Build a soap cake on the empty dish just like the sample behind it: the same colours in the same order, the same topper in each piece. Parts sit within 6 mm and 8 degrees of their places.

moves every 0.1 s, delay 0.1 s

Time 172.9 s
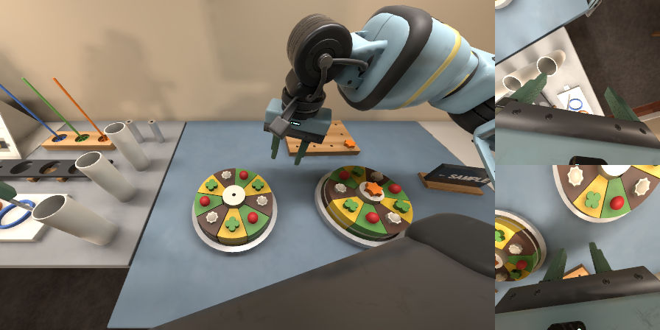C550 R525573317500600500406500535044e598533309 L408551268500600500438500422110e362523212 E484550

R556500530500504499500e540504476
R556500530501504500500e535502475
R556500530501505500500e531503476
R556502530500505499500e525505478
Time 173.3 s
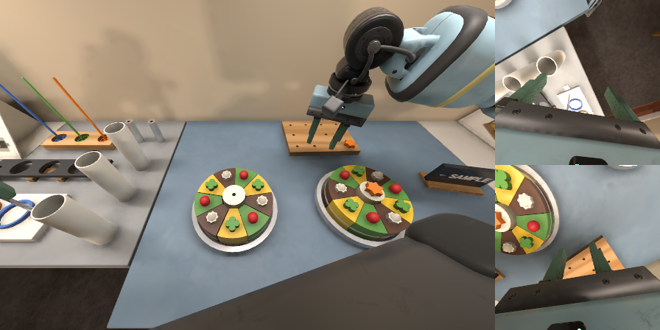C550 R550573330499600500409499541044e616535298 L408551268500600500438500422110e362523212 E484550

R556506530500504499500e521506480
R553516529501503499500e518508482
R547522525501503500500e515508484
R534519518500503500500
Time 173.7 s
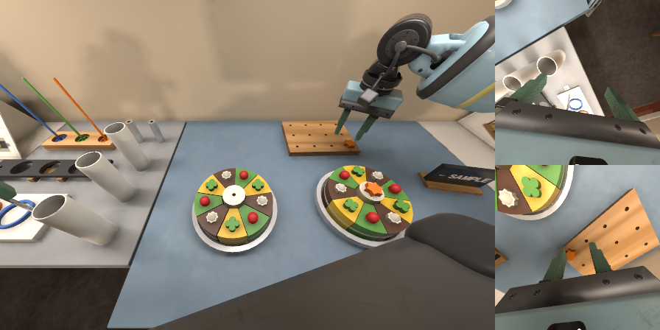C550 R573578342500600500411500546044e625538289 L408551268500600500438500422110e362523212 E484550

R520511511
R508505504
R502502501
hold
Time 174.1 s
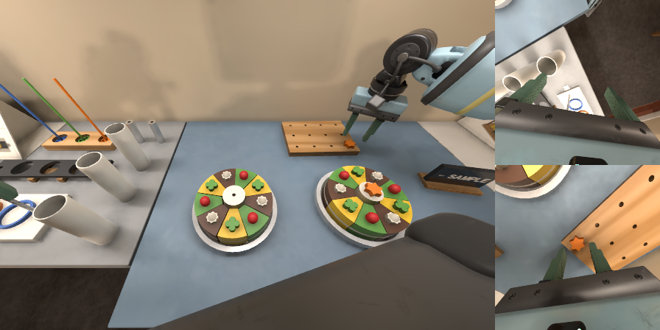C550 R580582346499600500412499548044e628540286 L408552268500600500438500422110e362523212 E484550

R500500500
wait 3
R499505500
R499511499
R500515499
R501515500
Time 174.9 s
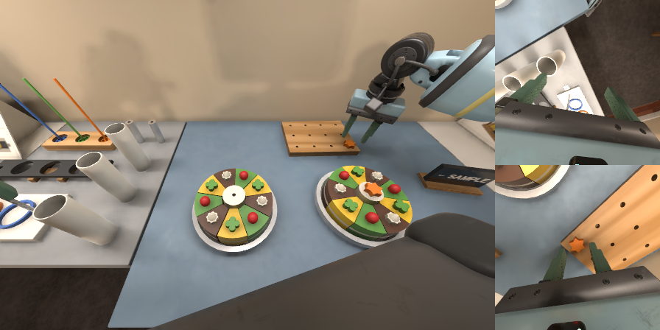C550 R580585346499600500412500548044e628540286 L408551268500600500438500422110e362523212 E484550

R500513500
R500510500500500499482
R500505500
R500502500
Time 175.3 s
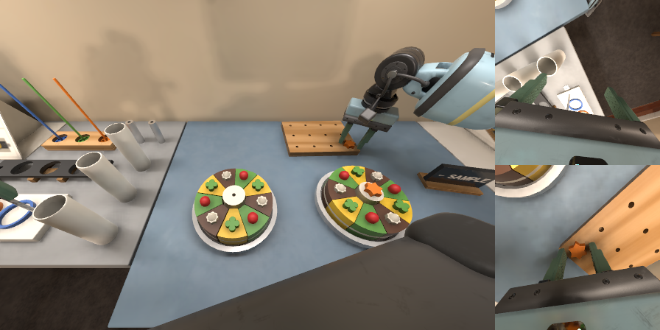C550 R580590345500600500412500548040e628542286 L408551268500600500438500422110e362523212 E484550

R500501500
hold
R500501500500500500495
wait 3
R499489500
R496475498
